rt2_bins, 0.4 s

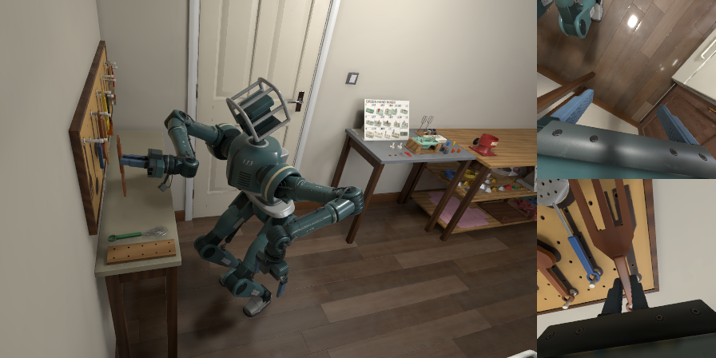R 609 16 379, 91 -37 18, 37 93 1, 15. L 317 472 57, 0 0 -100, 0 100 0, 110. Base. Camera 908 945 961, -61 -58 -54, -75 64 15

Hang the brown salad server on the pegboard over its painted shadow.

0 147 128 131 127 126 127 255 128 128 128 128 128 128 0 128 128 128
